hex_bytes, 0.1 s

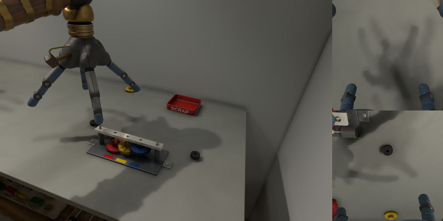R -207 282 533, 0 100 0, -46 0 89, 195, tips 0 -111 179, 145 0 158, 0 109 179, -141 0 161. L -696 240 645, 63 69 -37, -20 -31 -93, 195, tips 0 110 179, 110 0 179, 0 -110 179, -110 0 179. Base. Camera 374, 3 50 87, 100 -6 0

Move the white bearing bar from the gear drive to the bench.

8057FE7EF80080281C06B8008598018008008008007C9801800800800800800800800800800000800800800800800800800800800800800800800800800
